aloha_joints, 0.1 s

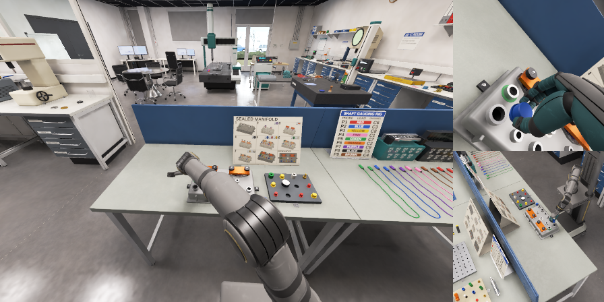R joints -54 30 -16 81 -23 44 54, 506 322 122, 0 0 -100, 100 1 0, 19, tips 13 24 104, 20 55 105, 5 55 105. Torso joints 511. Base. Camera 27 165 639, 81 4 -59, 5 -100 0
[-0.938, 0.518, -0.280, 1.414, -0.397, 0.768, 0.945, 0.23, 0.013, 0.024, 0.104, 0.020, 0.055, 0.105, 0.005, 0.055, 0.105, 0.511, 0.000, 0.000, 0.000]

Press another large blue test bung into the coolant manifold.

[-0.964, 0.565, -0.280, 1.386, -0.405, 0.760, 0.987, 0.04, 0.014, 0.041, 0.098, 0.019, 0.046, 0.102, 0.005, 0.045, 0.101, 0.511, 0.000, 0.000, 0.000]
